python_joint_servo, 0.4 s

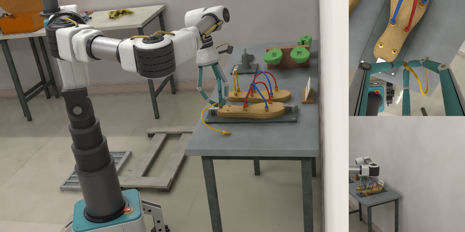R joints 88 54 -85 108 -103 96 -9, 502 -233 881, 9 -15 -98, -46 -88 10, 12, tips 0 -16 199, 10 3 197, -10 4 197. Torso joints 308. Base. Camera 232 -1623 1511, 7 91 -42, 98 -15 -16
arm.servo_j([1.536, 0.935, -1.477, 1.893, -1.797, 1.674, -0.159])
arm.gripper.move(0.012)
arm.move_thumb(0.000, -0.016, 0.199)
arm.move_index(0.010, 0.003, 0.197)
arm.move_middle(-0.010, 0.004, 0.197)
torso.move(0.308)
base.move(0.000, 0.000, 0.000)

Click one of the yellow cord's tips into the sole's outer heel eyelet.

arm.servo_j([1.666, 0.544, -1.721, 1.512, -1.721, 1.889, -0.243])
arm.gripper.move(0.000)
arm.move_index(0.001, 0.002, 0.194)
arm.move_middle(-0.001, 0.003, 0.195)
